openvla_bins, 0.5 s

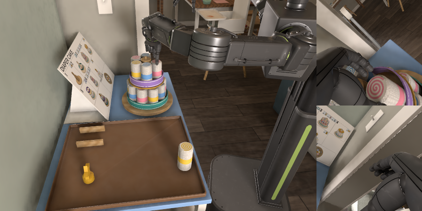R 128 -480 1127, -24 75 61, -94 -33 3, 81, tips 13 -10 103, 18 89 104, 3 89 105, -11 90 102, -24 88 86. L -8 -200 981, 1 80 60, 8 60 -80, 55, tips 12 -5 105, 20 -73 106, 5 -73 105, -9 -35 48, -18 -35 43. Base. Camera 1447, 0 -81 -59

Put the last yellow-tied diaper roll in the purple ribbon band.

128 128 128 128 128 128 255 128 128 128 128 128 128 128 128 128 128 128 128 128 128 128 143 140 71 128 124 125 194 128 128 128 128 128 128 128 128 128 128 128 131 127 128 131 128 128 128
